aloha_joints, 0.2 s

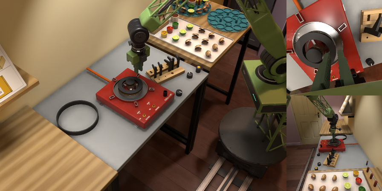R joints -8 31 103 0 46 58, 814 107 961, 0 0 -100, -77 -64 0, 17. Torso joints 545. Base. Camera 847 1260 1998, -3 -69 -72, -100 5 0
[-0.142, 0.547, 1.795, -0.003, 0.796, 1.018, 0.17, 0.545, 0.000, 0.000, 0.000]

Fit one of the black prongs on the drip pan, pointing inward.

[-0.102, 0.510, 1.882, -0.001, 0.755, 1.108, 0.17, 0.545, 0.000, 0.000, 0.000]
